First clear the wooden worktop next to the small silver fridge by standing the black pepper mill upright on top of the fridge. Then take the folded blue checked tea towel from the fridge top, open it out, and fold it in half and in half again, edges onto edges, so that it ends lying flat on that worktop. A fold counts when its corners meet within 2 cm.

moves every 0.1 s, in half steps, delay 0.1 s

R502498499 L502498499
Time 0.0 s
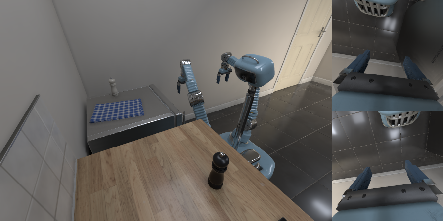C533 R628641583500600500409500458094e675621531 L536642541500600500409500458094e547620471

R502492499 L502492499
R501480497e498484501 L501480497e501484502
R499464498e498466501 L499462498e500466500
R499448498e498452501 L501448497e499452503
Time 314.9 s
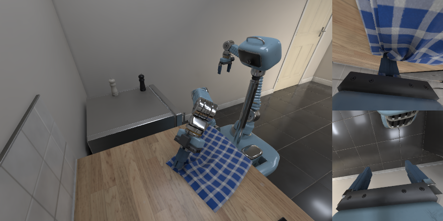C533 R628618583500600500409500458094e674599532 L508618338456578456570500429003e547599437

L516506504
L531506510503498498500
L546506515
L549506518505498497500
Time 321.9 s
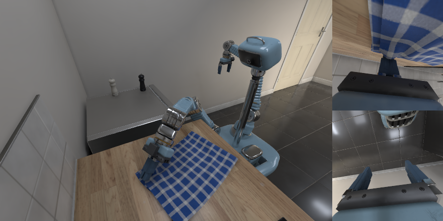C533 R628618583500600500409500458094e674599532 L479617326452567443576499435003e534609428

hold
L496496498
L496484498501500502500
L497472499
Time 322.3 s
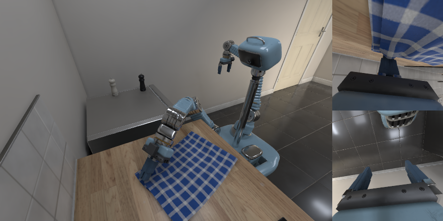C533 R628618583500600500409500458094e674599532 L478617326452567444576500435003e534609428

L501466502498500504500
L501474502
L499486503498500501521
L494494506
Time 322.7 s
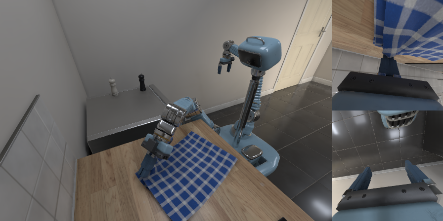C533 R628618583500600500409500458094e674599532 L478612326451566443576500435003e533610426

L490494510500500500540
L486490512501500502540
L487486514501500502540
L497476515500500500539
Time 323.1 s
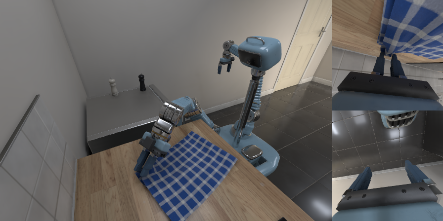C533 R628618583500600500409500458094e674599532 L475611328451566443576500435028e533610426

L508464518498500501535
L517458518
L517462518499500503500
L512476509
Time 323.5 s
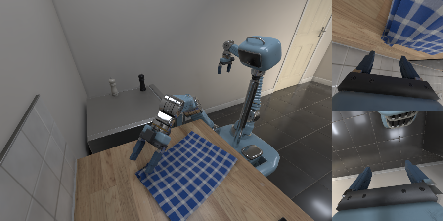C533 R628618583500600500409500458094e674599532 L477605332451565442576500435070e534609427

L506488503
hold
hold
L503512501502506499465
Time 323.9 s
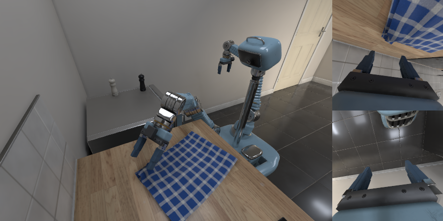C533 R628618583500600500409500458094e674599532 L477603333451565442576500435070e535608427

L504530502502512496460
L504542502502514496460
L504542502503510498463
L505538501502506499500
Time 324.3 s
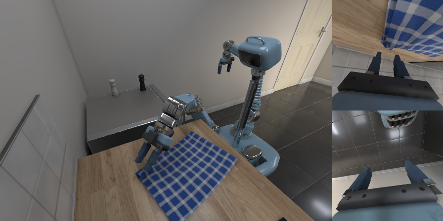C533 R628618583500600500409500458094e674599532 L478610333448567447571500430029e536607429

L505534501
L503528501
L503524501
L502514499
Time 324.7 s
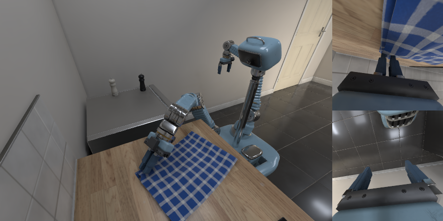C533 R628618583500600500409500458094e674599532 L478617333447567448570500429014e538605433

L502502499
L501488497
L500472496
L493464481
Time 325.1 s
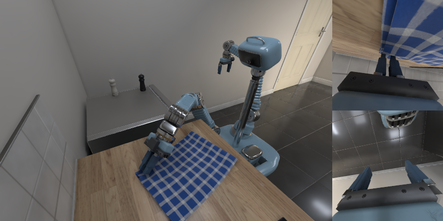C533 R628618583500600500409500458094e674599532 L478616333447567448570500429014e538604433

L487472470498500501500
L486498469
L492518479499500503500
L498526492499500503500
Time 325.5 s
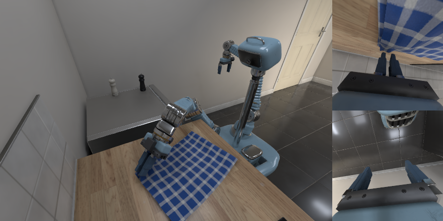C533 R628618583500600500409500458094e674599532 L475613328447567448570500429014e534610426

L501526497
L503516501
hold
hold
